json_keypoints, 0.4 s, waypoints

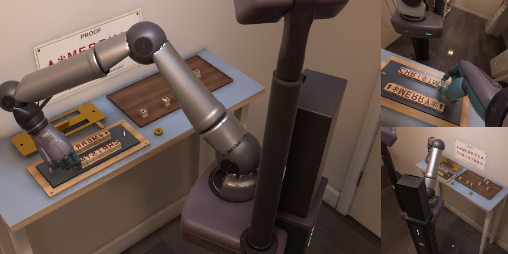R 468 134 46, -5 -37 -93, -89 43 -12, 5, tips 16 32 124, 17 60 126, 7 45 62, -11 43 56, -22 42 51. Base. Camera -205 874 1013, 31 -68 -66, -90 -43 2
{"arm": {"points": [474.5, 179.0, 157.3, 479.0, 128.7, 47.7, 456.8, 139.5, 44.7], "thumb": [16.2, 32.4, 124.0], "index": [16.6, 59.9, 125.5], "middle": [6.7, 44.7, 62.4], "ring": [-10.6, 42.9, 56.2], "little": [-22.0, 41.7, 50.7]}, "base": [0.0, 0.0, 0.000]}

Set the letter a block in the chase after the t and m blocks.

{"arm": {"points": [473.7, 176.2, 146.4, 474.7, 128.5, 35.9, 456.8, 137.3, 33.7], "thumb": [18.3, 47.4, 119.0], "index": [18.5, 44.5, 119.8], "middle": [6.7, 44.7, 62.3], "ring": [-10.8, 43.2, 56.1], "little": [-21.5, 41.3, 51.0]}, "base": [0.0, 0.1, 0.000]}
